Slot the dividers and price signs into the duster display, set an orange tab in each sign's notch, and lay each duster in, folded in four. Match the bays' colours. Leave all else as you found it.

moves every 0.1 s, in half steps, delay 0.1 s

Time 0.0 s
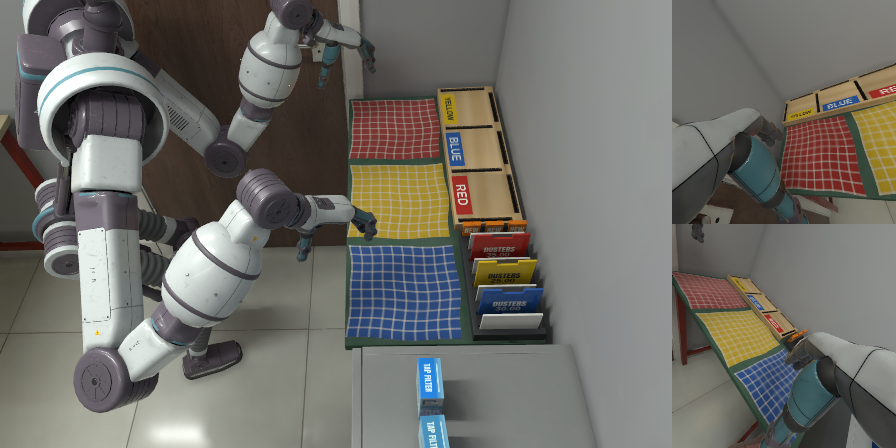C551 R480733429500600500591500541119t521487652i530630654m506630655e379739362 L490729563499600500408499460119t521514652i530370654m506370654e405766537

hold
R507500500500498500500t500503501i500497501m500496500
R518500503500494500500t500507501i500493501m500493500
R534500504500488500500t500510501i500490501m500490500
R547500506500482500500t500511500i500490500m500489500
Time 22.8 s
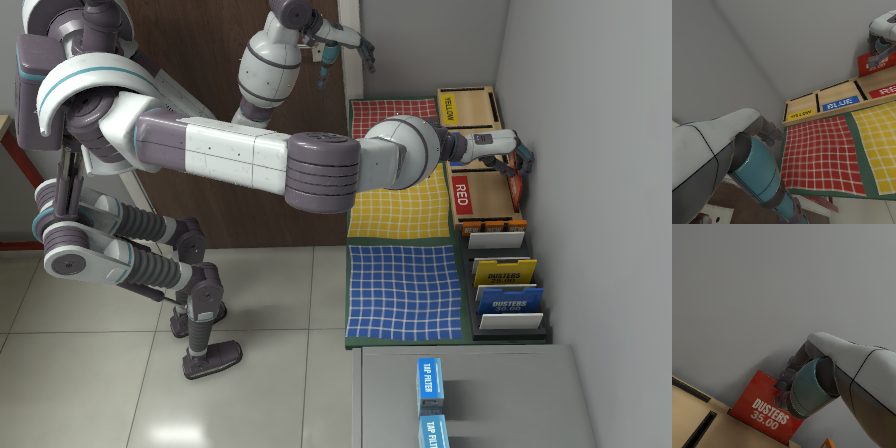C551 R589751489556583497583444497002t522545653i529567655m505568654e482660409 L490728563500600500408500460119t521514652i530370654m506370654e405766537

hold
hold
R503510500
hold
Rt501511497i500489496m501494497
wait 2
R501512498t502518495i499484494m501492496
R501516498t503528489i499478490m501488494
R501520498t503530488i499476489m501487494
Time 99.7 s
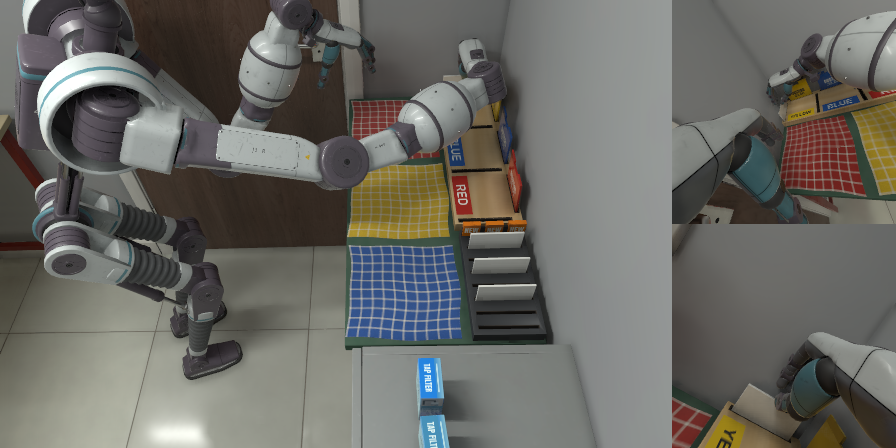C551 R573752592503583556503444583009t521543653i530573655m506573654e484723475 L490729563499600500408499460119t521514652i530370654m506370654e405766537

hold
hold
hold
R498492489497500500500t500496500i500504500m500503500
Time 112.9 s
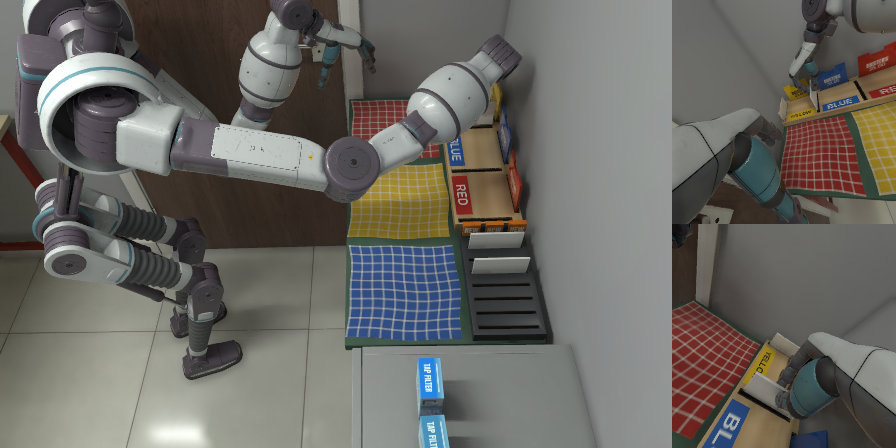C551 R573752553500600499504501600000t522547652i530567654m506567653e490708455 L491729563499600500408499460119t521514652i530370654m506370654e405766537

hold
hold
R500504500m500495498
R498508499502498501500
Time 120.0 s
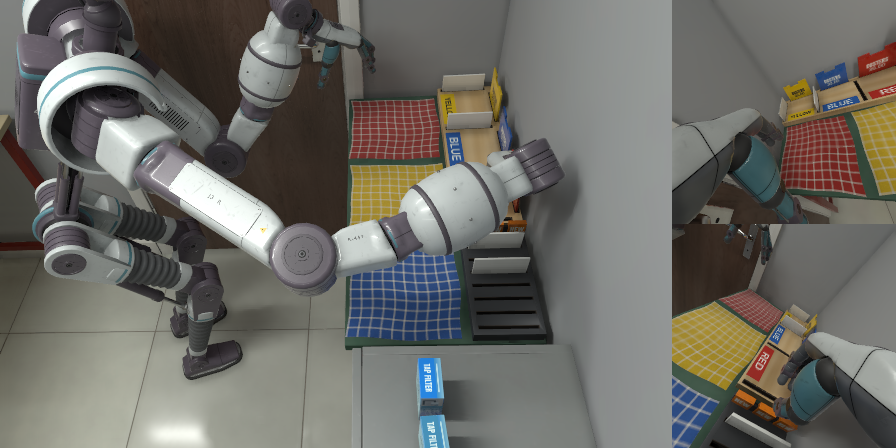C551 R571743458500600500503500600022t521536653i530579654m506580654e471701395 L490728563500600500408499460119t521514652i530370654m506370654e405766537

R503500414
R503502414
R502504418
R501516437e489490485
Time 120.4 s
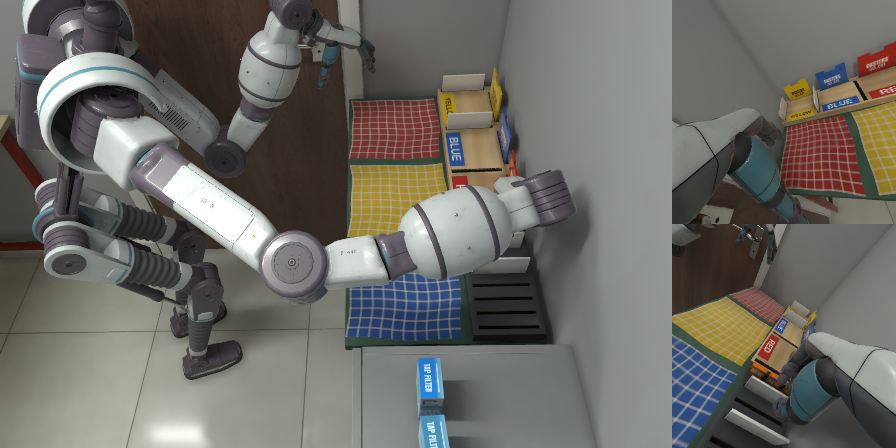C551 R571743439500600501503499600022t521536653i530579654m506580654e468699390 L490729563500600500408499460119t521514652i530370654m506370654e405766537

R501528461
R500532483
R501530496
R502516501
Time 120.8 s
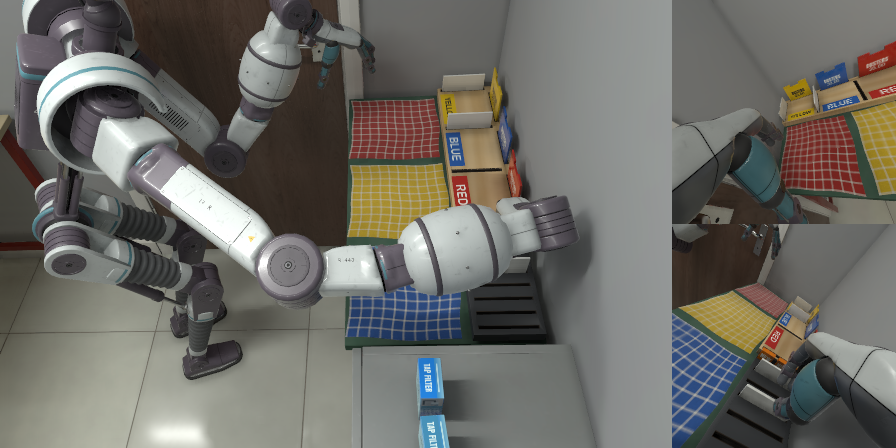C551 R571748432500600500503500600022t521536653i530579654m506580654e466699388 L490729563499600500408499460119t521514652i530370654m506370654e405766537

R500506500
hold
hold
R500504500t500502500m500499500
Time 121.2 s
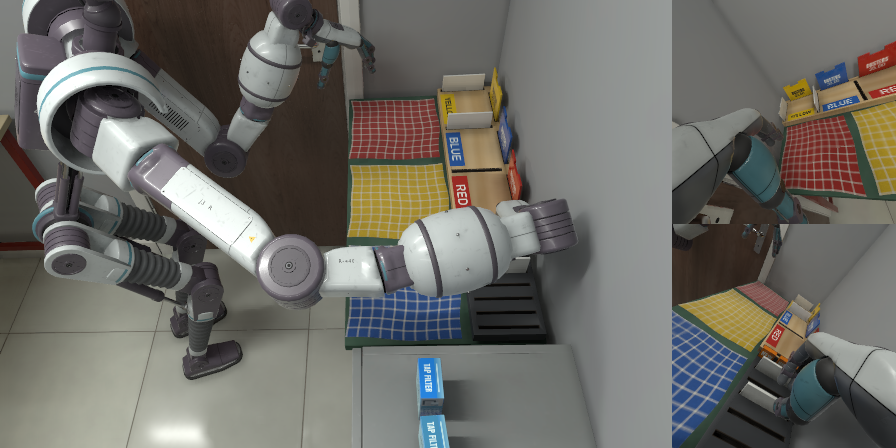C551 R571750432500600500503500600022t521536653i530579654m506580654e466700389 L490728563499600500408499460119t521514652i530370654m506370654e405766537

R500508500t501503499m500499500
R500516500t501508498i500497499m500498499
R499520502t500501500i500498500m500498500
R499524502t500503500m500499500
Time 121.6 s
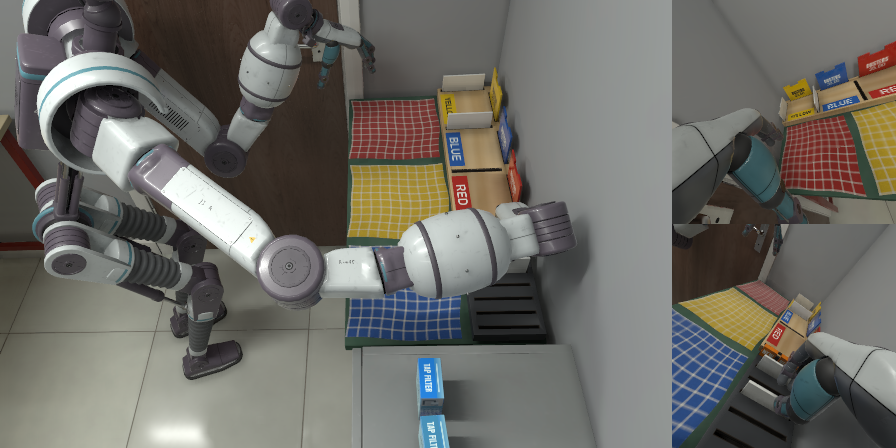C551 R571752431500600500503500600016t522541652i530577654m506578654e466700389 L490729563499600500408499460119t521514652i530370654m506370654e405766537

R500526500t500507498i500496499m500498499
R500526500498502499500t500498500i500501500m500500501
R500522500t500496501i500501501m500500501
R500516500
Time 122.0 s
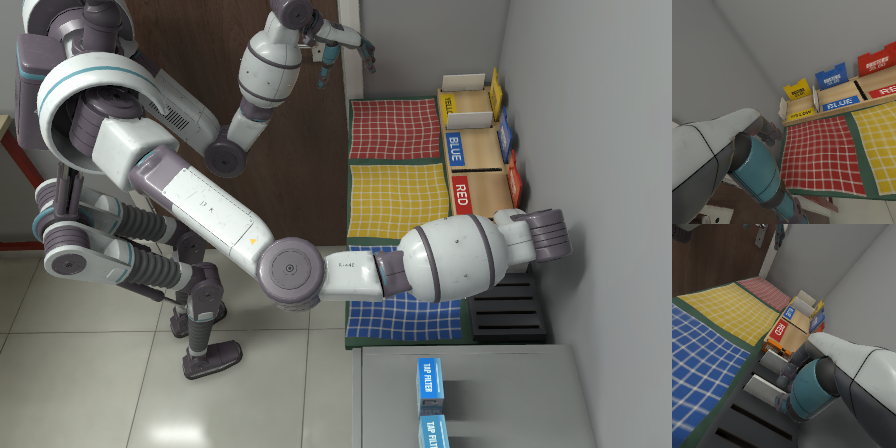C551 R571758432500600499504501600013t522543652i530576654m506577654e466703389 L490729563499600500408499460119t521514652i530370654m506370654e405766537

R500510500
R500506500
hold
hold
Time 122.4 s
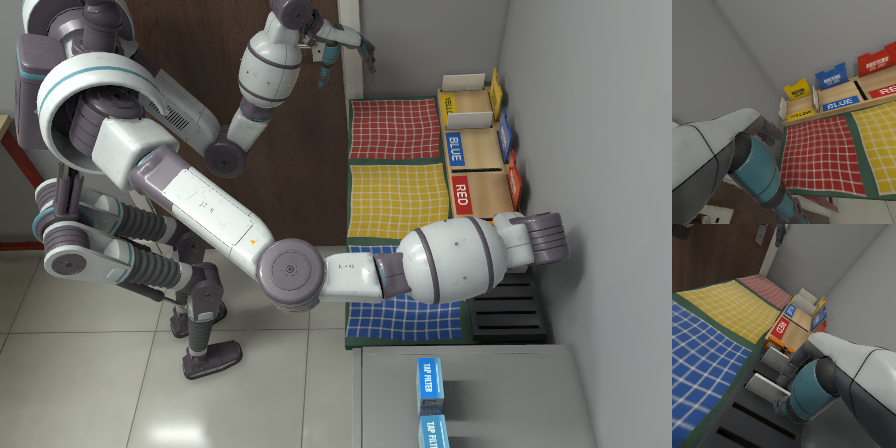C551 R571760432500600499504501600018t521539653i530577655m506577655e465703389 L490729563499600500408499460119t521514652i530370654m506370654e405766537

hold
Rt500504500i500496500m500496500
Rt500505500i500494500m500494500
Rt500505500i500494500
Rt500505500i500494500m500494500
Rt500504500i500494500m500494500
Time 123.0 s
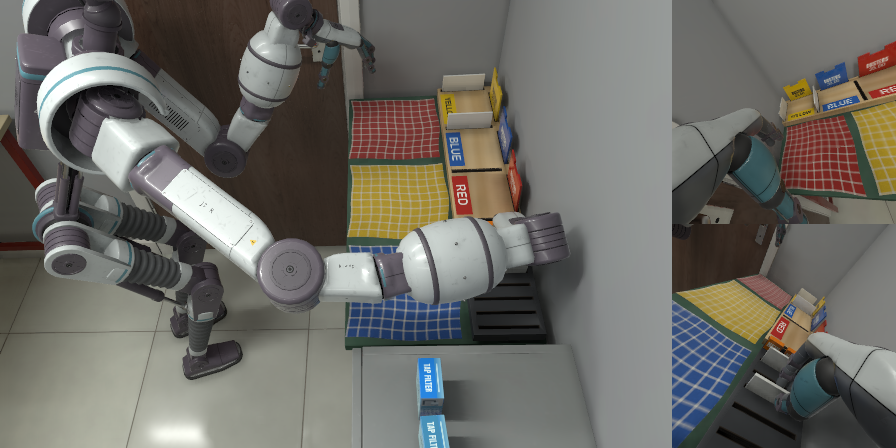C551 R571760432500600499504501600008t522543653i530572655m506572655e465704389 L490729563499600500408499460119t521514652i530370654m506370654e405766537

Rt500504500i500493500m500494500
Rt500502499i500497499m500499499
Rt501509497i499495497m500498498
Rt502516494i499492496m500497497
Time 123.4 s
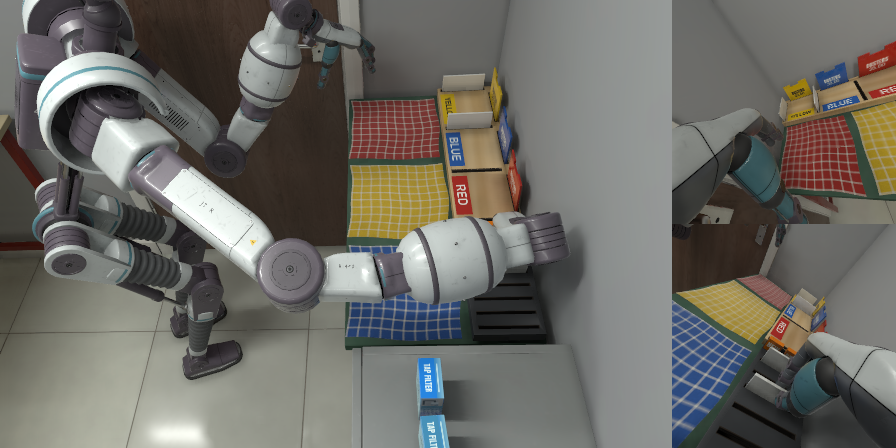C551 R571760432500600499504501600002t521545654i530567656m506568655e465703389 L490729563499600500408499460119t521514652i530370654m506370654e405766537

Rt502517494i499490496m500495497
hold
Ri500489496m501494498
hold
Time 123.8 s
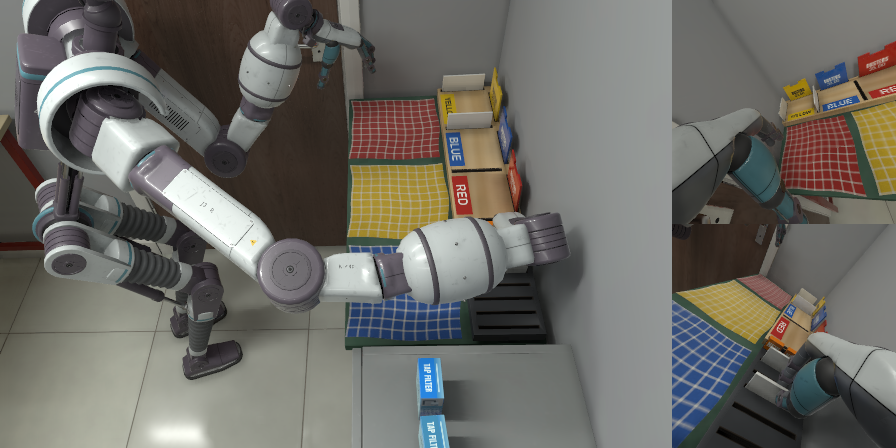C551 R571760432500600499504501600000t522547653i529567655m505568654e465704389 L490729563499600500408499460119t521514652i530370654m506370654e405766537

hold
R500496500
R500492500
R500488500
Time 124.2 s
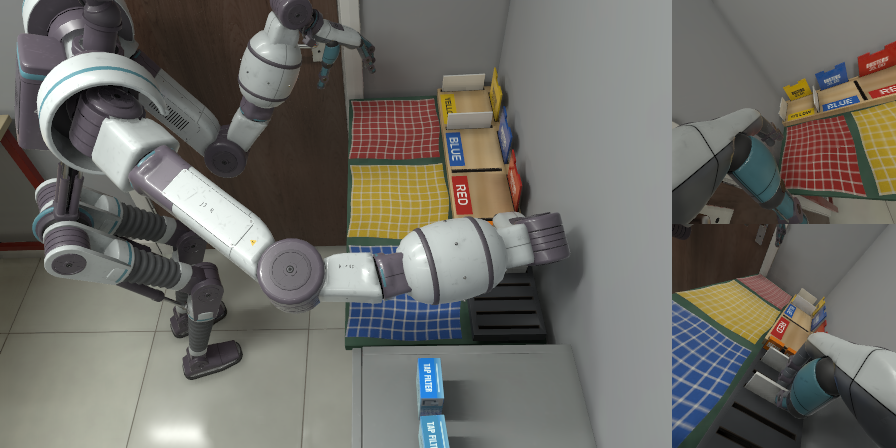C551 R571760432500600499504501600000t522547653i530567655m506568655e465703389 L490729563499600500408499460119t521514652i530370654m506370654e405766537

R500488500
R500488500
R500488500
R500488500503498500500
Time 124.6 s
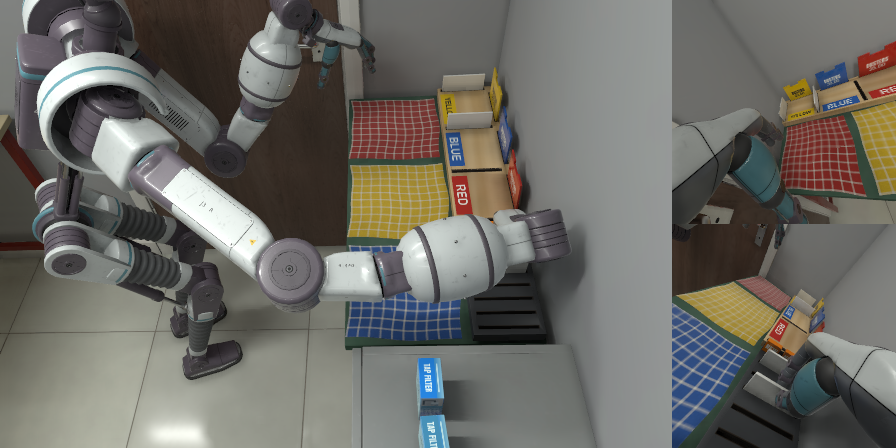C551 R571757432500600499504501600000t522547653i530567655m506568655e465703389 L490729563499600500408499460119t521514652i530370654m506370654e405766537

R500488500
R498488499500500500500
R500488500
R500490500
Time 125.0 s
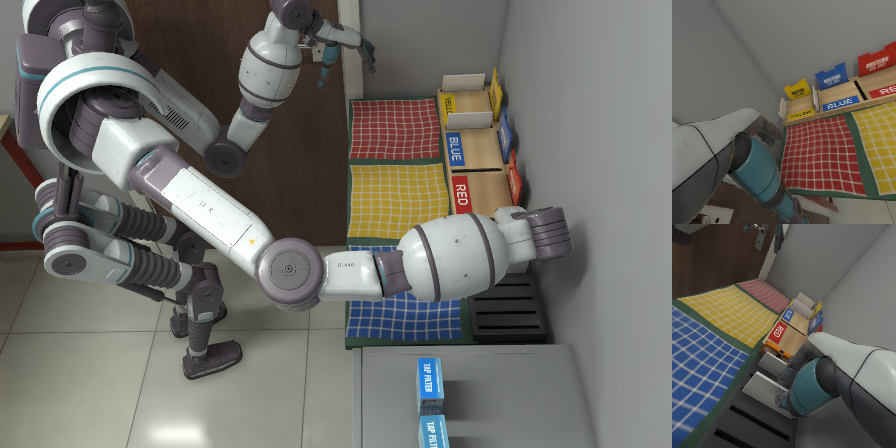C551 R571755432500600500503500600000t522547653i530567655m506568655e465702388 L490729563499600500408499460119t521514652i530370654m506370654e405766537

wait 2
R500500500
hold
R499494502
R499482502
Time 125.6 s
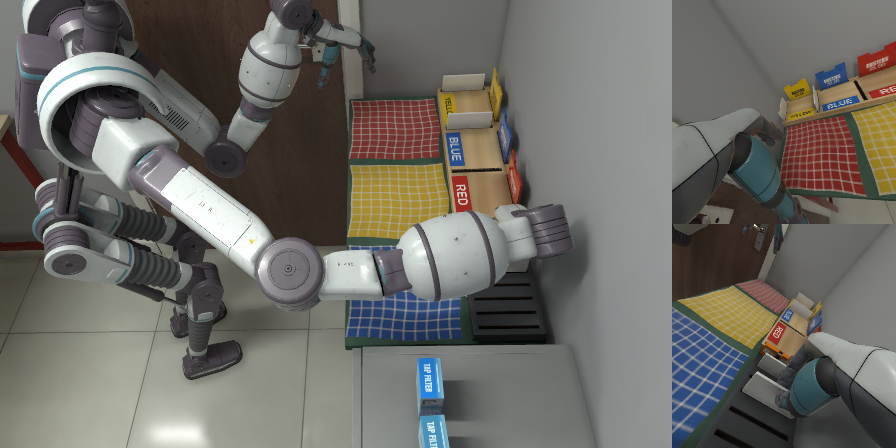C551 R571753432500600500503500600000t522547653i530567655m506568655e465702388 L490729563499600500408499460119t521514652i530370654m506370654e405766537

R497464500
R497446500e505476493
R497436508
R495436524
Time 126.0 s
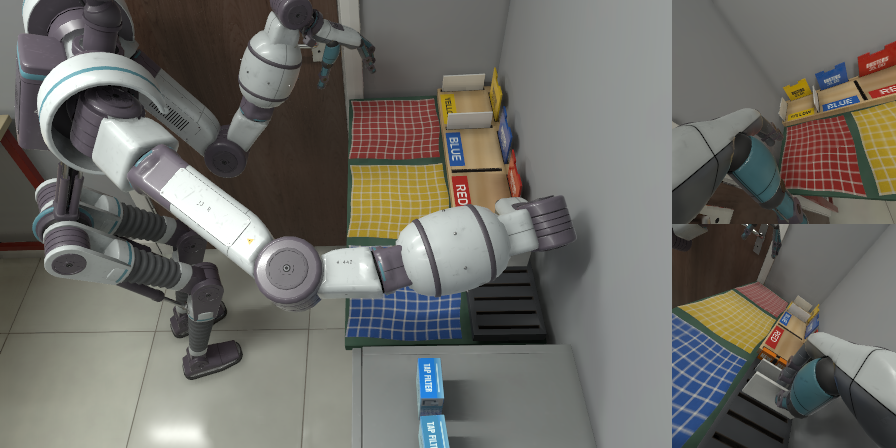C551 R571746432500600500503500600000t522547653i530567655m506568655e465699387 L490729563499600500408499460119t521514652i530370654m506370654e405766537

R494452547
R495474570
R496492585
R497498594e517508524
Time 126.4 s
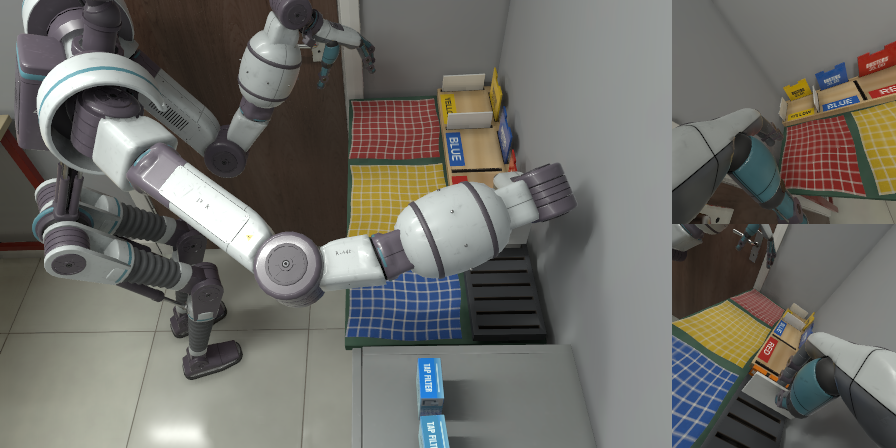C551 R569736441500600500503500600000t522547653i530567655m506568655e467697388 L490728563499600500408499460119t521514652i530370654m506370654e405766537

R496500595502500501500e519506526
R494498594
R496502593
R500504593
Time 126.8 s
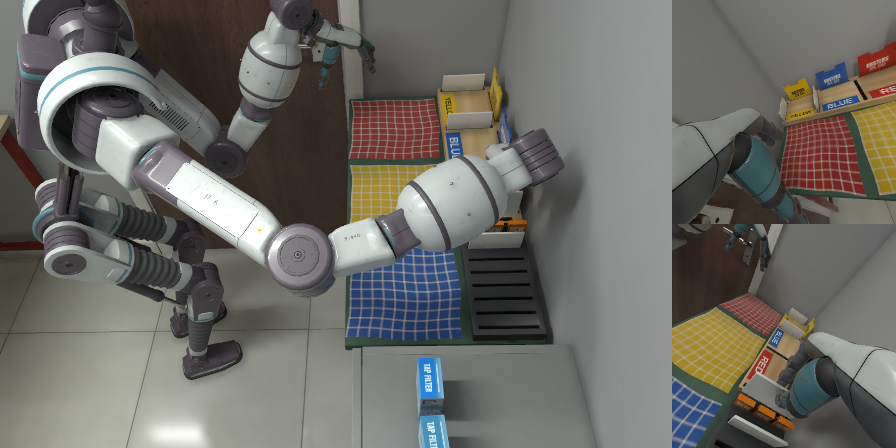C551 R569736461500600500503500600000t522547653i530567655m506568655e471699394 L490729563499600500408499460119t521514652i530370654m506370654e405766537

R503510593
R503514593
R504516591e525510547
R506516592e526508550
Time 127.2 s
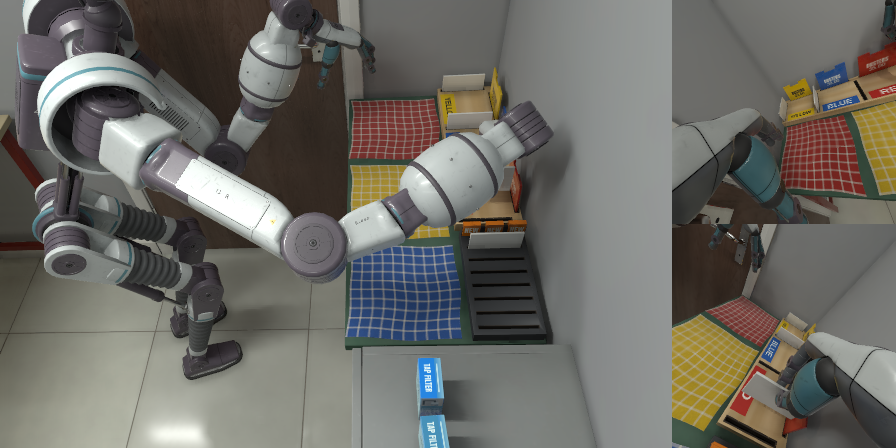C551 R569738481499600500503500600000t522547653i530567655m506568655e476702404 L490729563499600500408499460119t521514652i530370654m506370654e405766537

R507516591
R505520589
R507524581
R504534560
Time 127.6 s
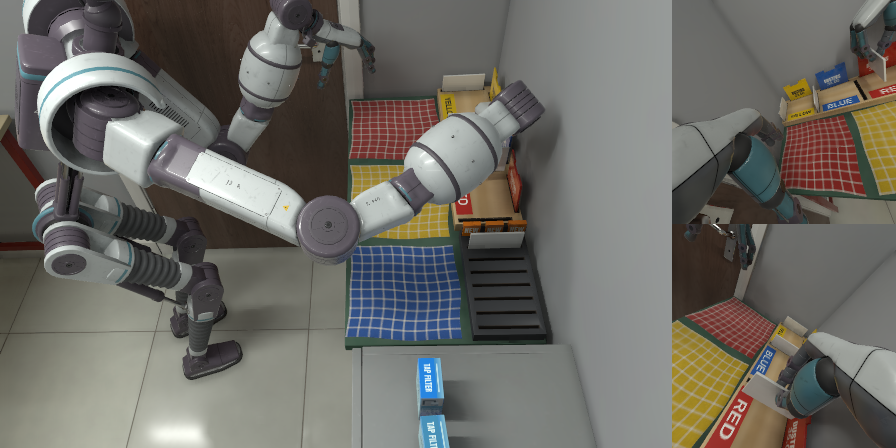C551 R570742501499600500503500600000t522547653i530567655m506568655e481705415 L490729563499600500408499460119t521514652i530370654m506370654e405766537

R504538540
R502538521
R500528510
hold
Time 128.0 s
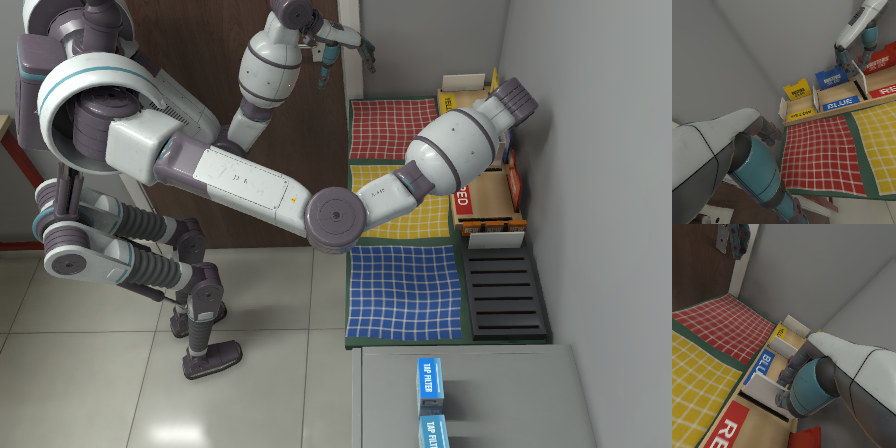C551 R571750511499600500503500600000t522547653i530567655m506568655e483709422 L490729563499600500408499460119t521514652i530370654m506370654e405766537

R499502502
hold
hold
R501500498
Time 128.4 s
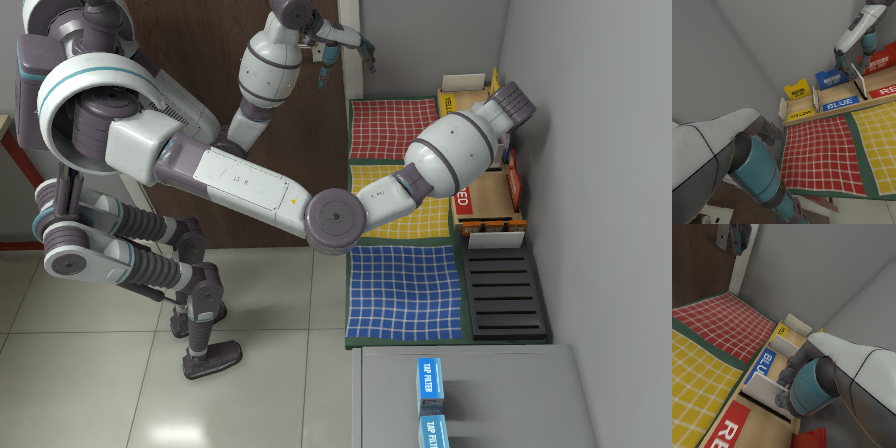C551 R571751511500600500503500600000t522547653i530567655m506568655e483710423 L490729563499600500408499460119t521514652i530370654m506370654e405766537

R501504498
R502508501
R502510501498500499500
R502508501
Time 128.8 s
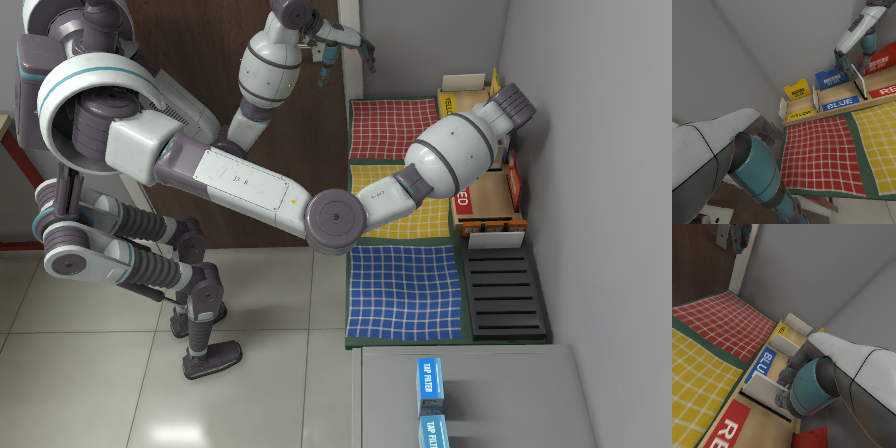C551 R571752511500600500503500600000t522547653i530567655m506568655e483710423 L490729563499600500408499460119t521514652i530370654m506370654e405766537

R500508500
R500510500
R500510500
R500508500e500496497
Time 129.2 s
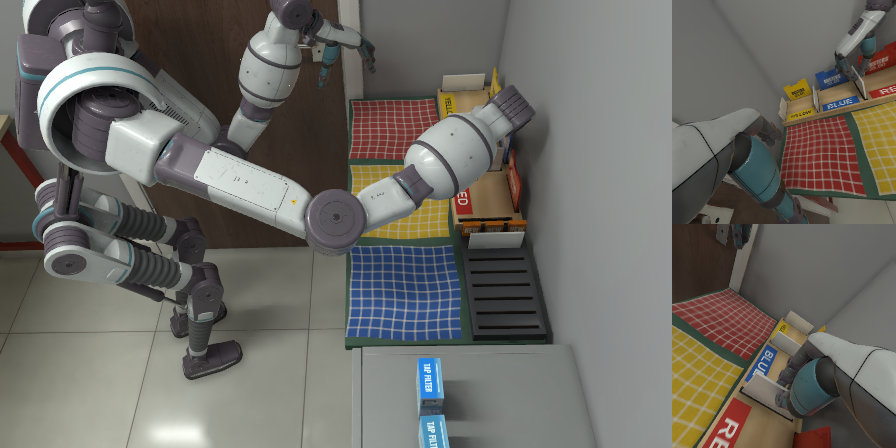C551 R571754511500600500503500600000t522547653i530567655m506568655e483711423 L490729563499600500408499460119t521514652i530370654m506370654e405766537

R500508500
R501508498
R500510500
R500510500
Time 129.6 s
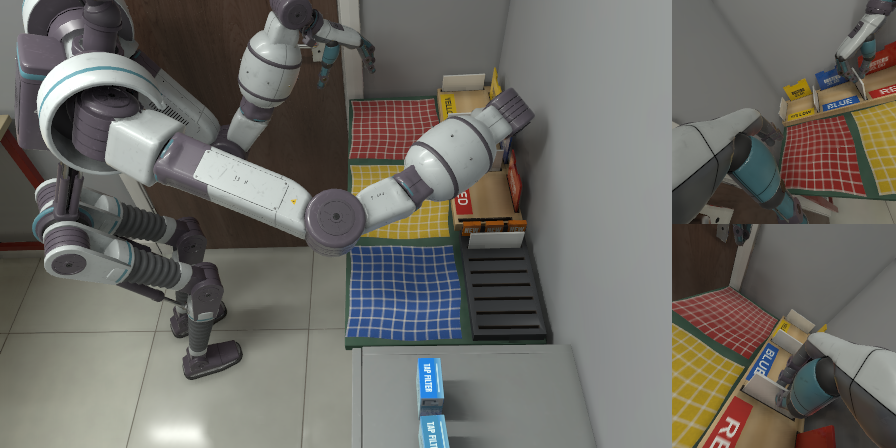C551 R571756511500600500503500600000t522547653i530567655m506568655e482710423 L490729563499600500408499460119t521514652i530370654m506370654e405766537

R500510500
R500508500
R500508500
R500508500
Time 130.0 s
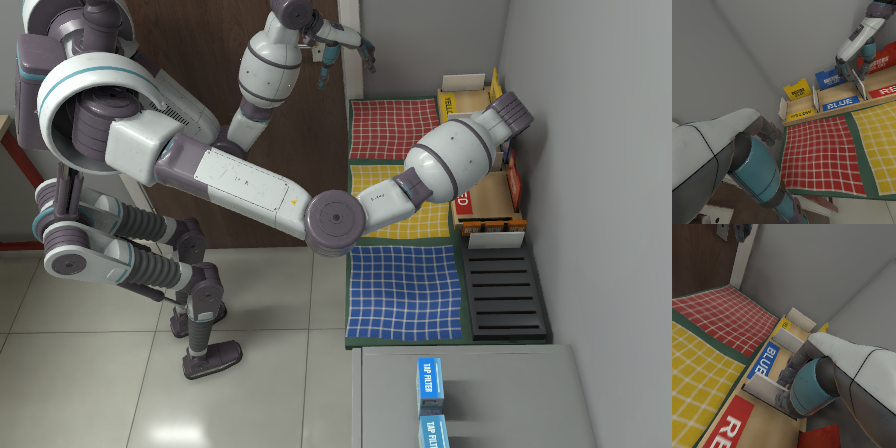C551 R571758511500600500503500600000t522547653i530567655m506568655e482711423 L490729563499600500408499460119t521514652i530370654m506370654e405766537

R500508500
R500508500
R498510499
R498508499
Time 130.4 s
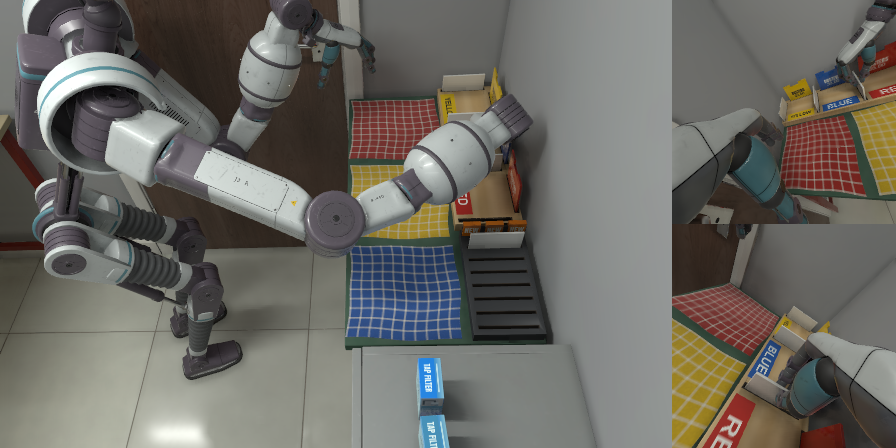C551 R571760511500600500503500600000t522547653i530567655m506568655e482712423 L490728563499600500408499460119t521514652i530370654m506370654e405766537

hold
R500508500
R500500500
hold
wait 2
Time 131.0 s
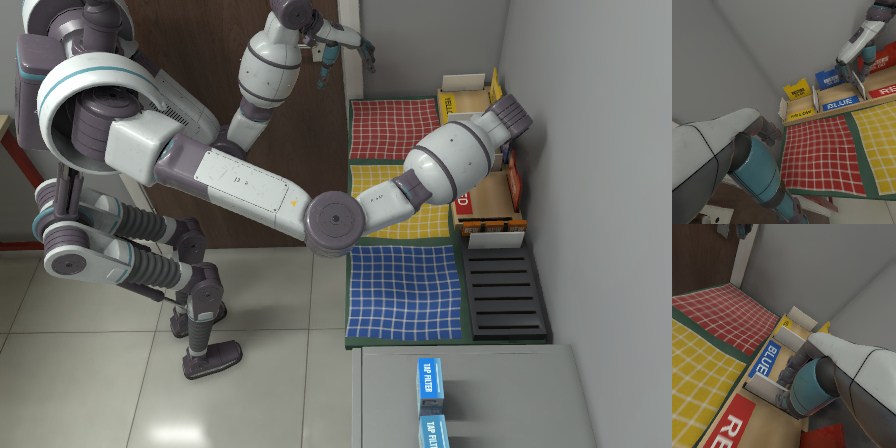C551 R571760511500600500503500600000t522547653i530567655m506568655e482712423 L490729563499600500408499460119t521514652i530370654m506370654e405766537

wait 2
R500502500t501509497i499494498m500496498
Rt500502500i500499500m500499500
Rt500499500i500501500m500501500
hold
Rt500500499i500501500m500501500
Rt500499500i500501500m500501500
Rt500496500i500504500m500505500
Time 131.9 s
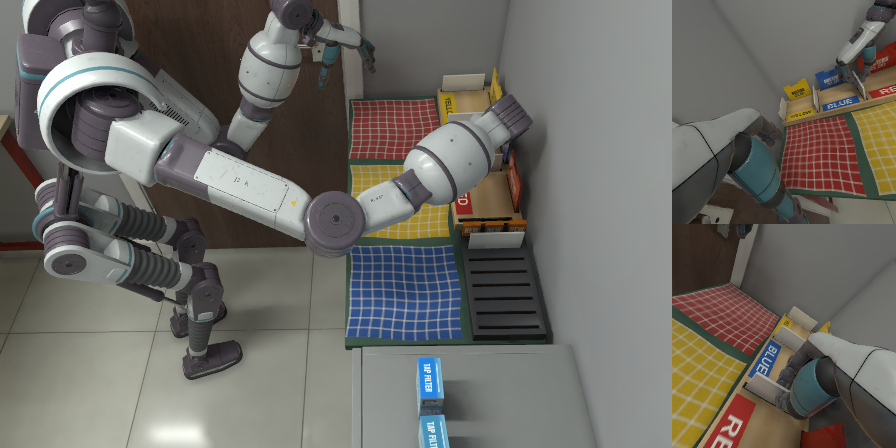C551 R571760511500600500503500600004t522545653i530569655m506569655e482712423 L490729563499600500408499460119t521514652i530370654m506370654e405766537

Rt500494500i500507499m500507499
Ri500506500m500505500
Rt500498500
Rt500501500
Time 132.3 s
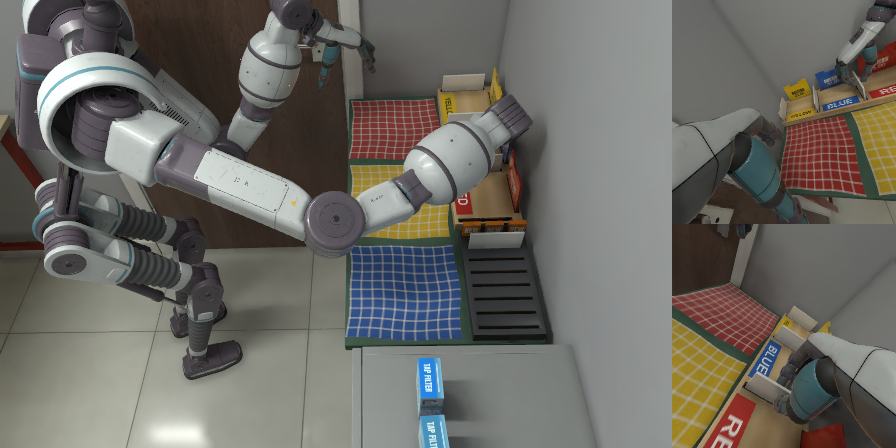C551 R571760511500600500503500600015t521540653i530575655m506575654e482712423 L490729563499600500408499460119t521514652i530370654m506370654e405766537

hold
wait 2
R500488500
R500476500
R501458498
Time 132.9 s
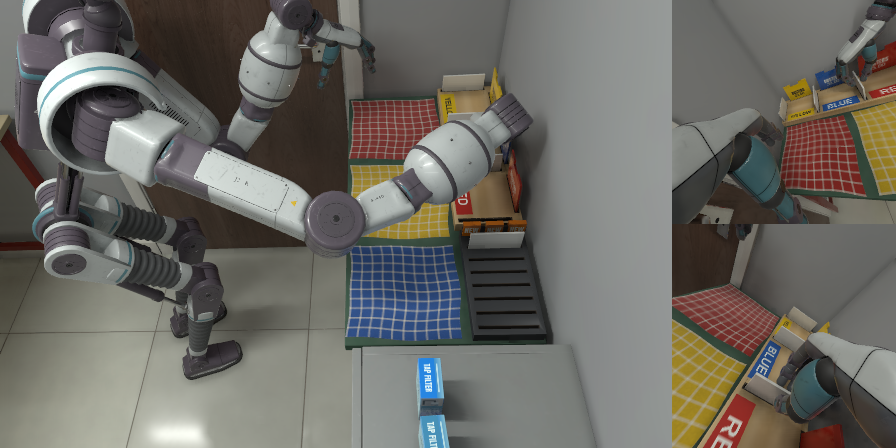C551 R571759511500600500503500600014t522541653i530576655m506576655e482712423 L490729563499600500408499460119t521514652i530370654m506370654e405766537

R500448497
R500446486
R498454472
R497468449502500501500
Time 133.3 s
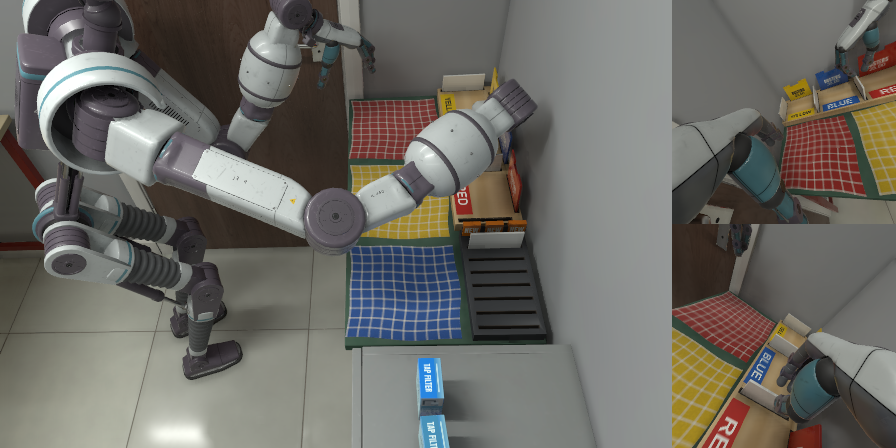C551 R571748509501600500503500600014t522541653i530576655m506576655e483708422 L490729563499600500408499460119t521514652i530370654m506370654e405766537

R497482429
R497492422e483486451
R497492422
R496490423
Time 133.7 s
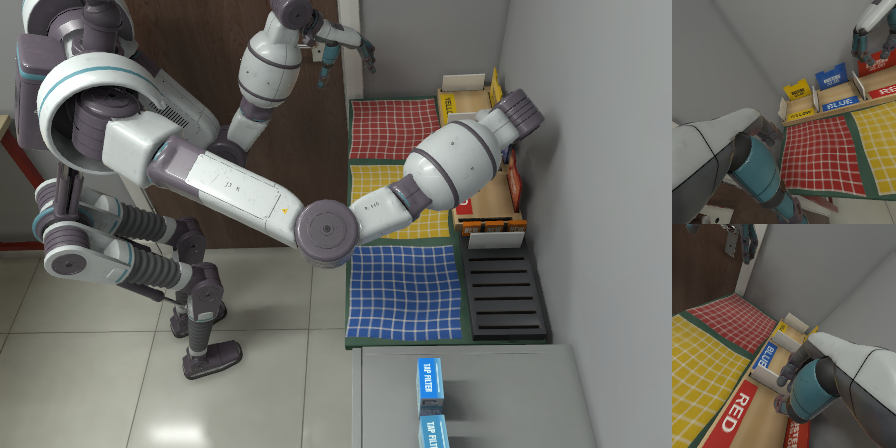C551 R570744494500600500503500600014t522541653i530576655m506576655e480706413 L490728563500600500408499460119t521514652i530370654m506370654e405766537

R496492423
R498494423506500502500
R502498421512500501500
R505502417519500501500
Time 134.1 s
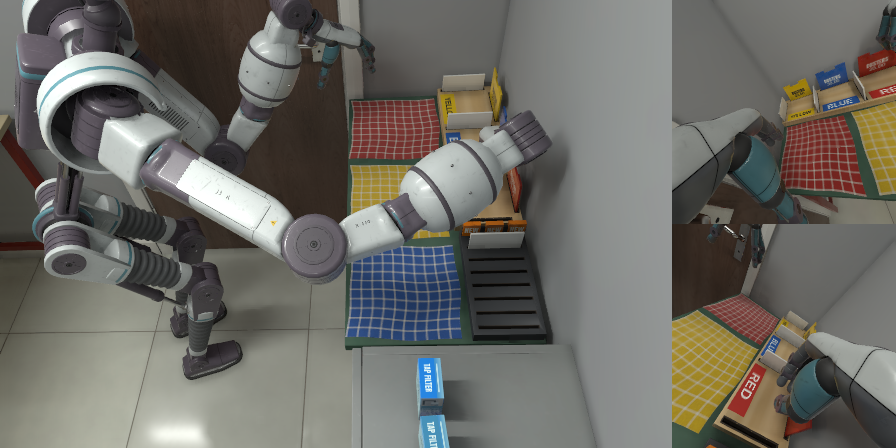C551 R570743478500600504503496600014t522541653i530576655m506576655e475704403 L490729563500600500408499460119t521514652i530370654m506370654e405766537

R505502417523500499500e471502458
R505504417524500500500
R503502419524500500500
R505506420524500500500
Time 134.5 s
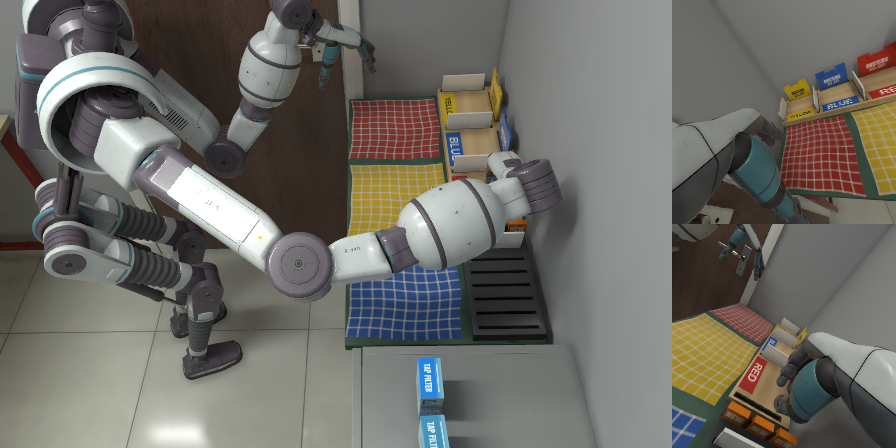C551 R571743461501598521503479598014t522541653i530576655m506576655e469705394 L490728563500600500408499460119t521514652i530370654m506370654e405766537

R505512427523500499500
R503526451514500500500
R501538474507500500500
R500536493
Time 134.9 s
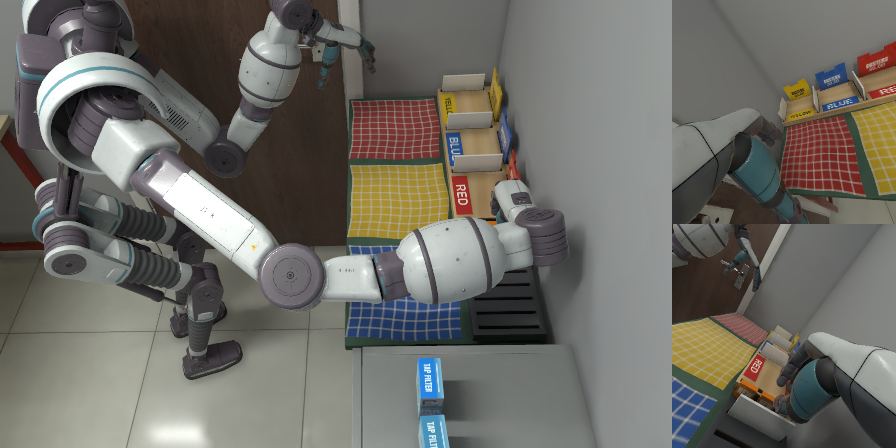C551 R572746448501594534503466594014t522541653i530576655m506575655e465708391 L490728562500600500408499460119t521514652i530370654m506370654e405766537

R501530498
R502516501
hold
hold
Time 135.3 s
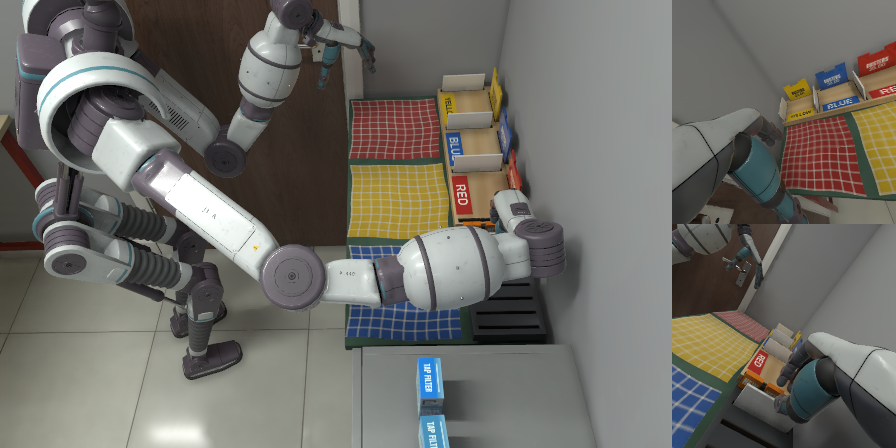C551 R572751448501594535503465594014t522541653i530576655m506576655e465711392 L490729563499600500408499460119t521514652i530370654m506370654e405766537

hold
R500502500
R500506500
R499510502e500498497
R499512502
R500510500
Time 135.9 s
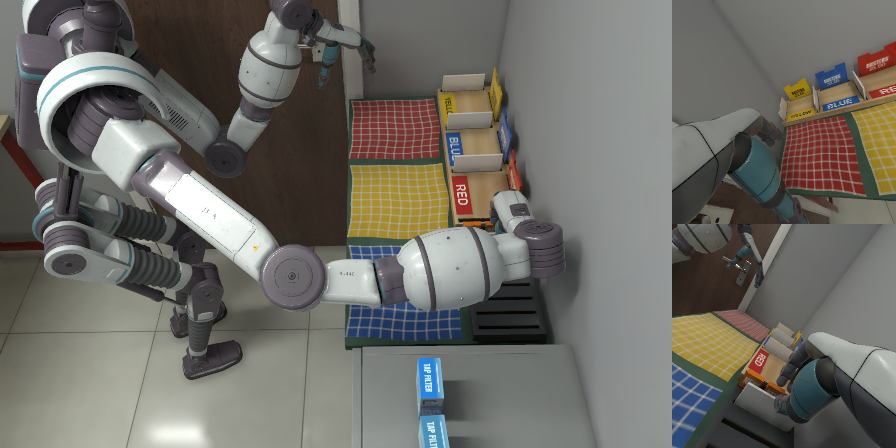C551 R572753448501594535503465594014t522541653i530576655m506576655e465711392 L490729563499600500408499460119t521514652i530370654m506370654e405766537

R500510500
R500512500
R500512500
R500512500
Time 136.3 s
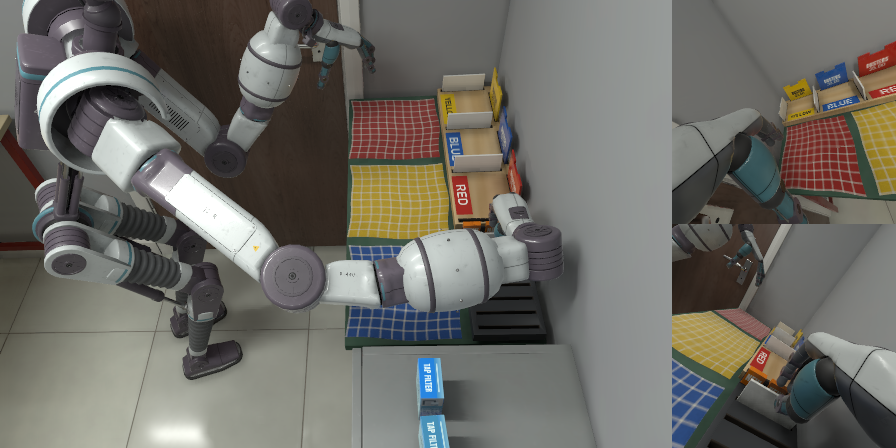C551 R572755448501594535503465594014t522541653i530576655m506575655e465711392 L490729563499600500408499460119t521514652i530370654m506370654e405766537

R500510500
R499510502
R499512502497500500500
R500512500
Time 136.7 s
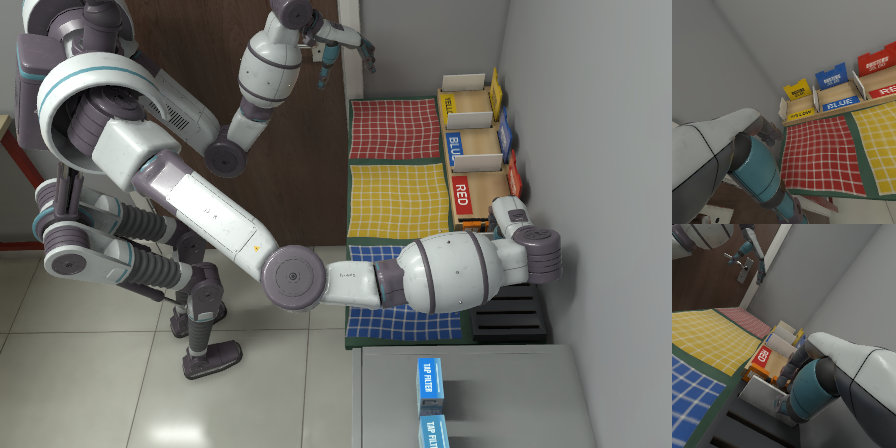C551 R572757448501594535503465594014t522541653i530576655m506575655e465712393 L490729563499600500408499460119t521514652i530370654m506370654e405766537

R500510500
R500508500
hold
hold
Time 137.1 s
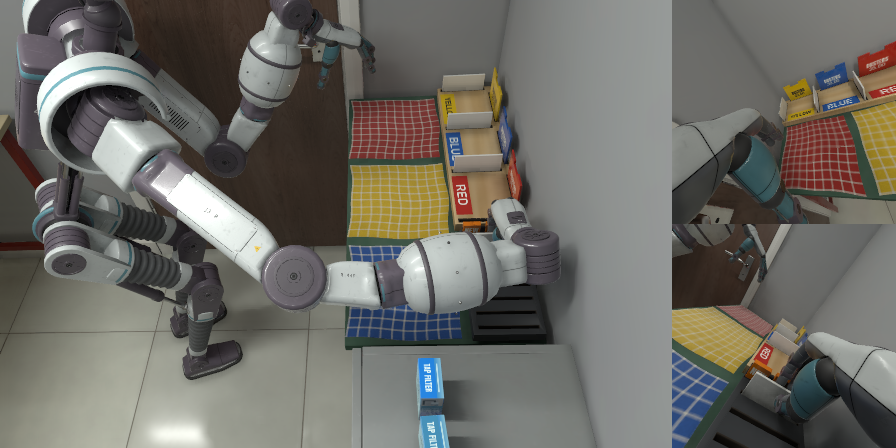C551 R572760448501594533503467594014t522541653i530576655m506575655e465713393 L490729563499600500408499460119t521514652i530370654m506370654e405766537

hold
Rt500502501i499495500m500496500
R500500500501500498500t500504501i499494500m500494500
Rt500504500i500493499
R502502501t500506500i500493500m500494500
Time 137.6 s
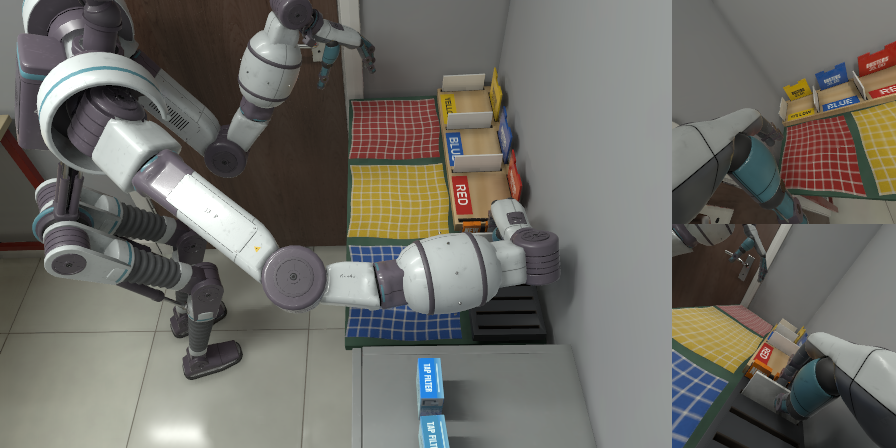C551 R572760448502594534503466594008t522543654i529571655m506571655e465713393 L490729563499600500408499460119t521514652i530370654m506370654e405766537

Rt500506500i500494500m500494500
Rt500503499i500499499m500499499
Rt500508497i500496497m500498498
R500502500t501514494i500493496m500497497
